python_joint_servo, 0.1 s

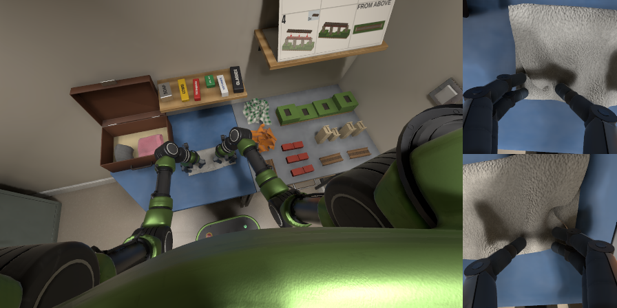R joints -11 2 81 40 -78 95, 463 -74 24, 0 0 -100, 0 -100 0, 34, tips 0 -28 146, 12 25 146, -12 23 146. L joints -9 2 81 40 -79 92, 462 90 23, 0 0 -100, 0 -100 0, 38, tips 0 30 146, 12 -27 146, -12 -23 147. Torso joints 756. Base. Camera 91 -14 939, 40 -10 -91, -24 -97 0
right.servo_j([-0.196, 0.041, 1.413, 0.702, -1.355, 1.650])
right.gripper.move(0.034)
right.move_thumb(0.000, -0.028, 0.146)
right.move_index(0.012, 0.025, 0.146)
right.move_middle(-0.012, 0.023, 0.146)
left.servo_j([-0.158, 0.032, 1.421, 0.703, -1.379, 1.612])
left.gripper.move(0.038)
left.move_thumb(0.000, 0.030, 0.146)
left.move_index(0.012, -0.027, 0.146)
left.move_middle(-0.012, -0.023, 0.147)
torso.move(0.756)
base.move(0.000, 0.000, 0.000)

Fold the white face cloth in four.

right.servo_j([-0.189, 0.040, 1.415, 0.702, -1.359, 1.645])
right.gripper.move(0.048)
right.move_thumb(0.000, -0.034, 0.146)
right.move_index(0.012, 0.033, 0.147)
right.move_middle(-0.012, 0.030, 0.146)
left.servo_j([-0.150, 0.032, 1.423, 0.702, -1.385, 1.606])
left.gripper.move(0.049)
left.move_thumb(0.000, 0.037, 0.145)
left.move_index(0.012, -0.030, 0.146)
left.move_middle(-0.012, -0.028, 0.147)
